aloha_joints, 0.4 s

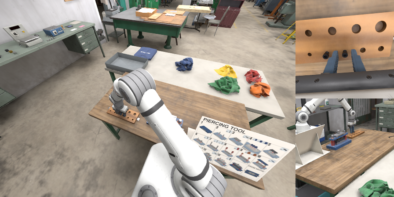R joints -69 50 94 0 37 66, 268 539 43, 0 -1 -100, 5 -100 1, 29. Torso joints 582. Base. Camera -8 182 766, 56 26 -79, 42 -91 0
[-1.202, 0.868, 1.636, -0.001, 0.650, 1.154, 0.26, 0.582, 0.000, 0.000, 0.000]

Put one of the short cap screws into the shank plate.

[-1.202, 0.868, 1.638, -0.001, 0.650, 1.154, 0.00, 0.582, 0.000, 0.000, 0.000]
